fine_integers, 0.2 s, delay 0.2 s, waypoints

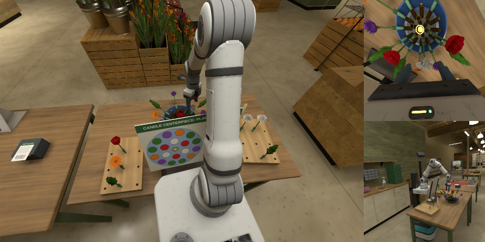R 530 -61 232, -10 -3 -100, 66 -75 -4, 69. Base. Head -14 54. Camera -5 133 830, 57 -14 -81, -24 -97 0
52952,-6085,23158,-29274,-11020,1544,6925,0,0,0,-2386,9397

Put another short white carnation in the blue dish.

49676,-13342,25161,-29267,-11003,1558,7325,5,0,0,-2383,9398
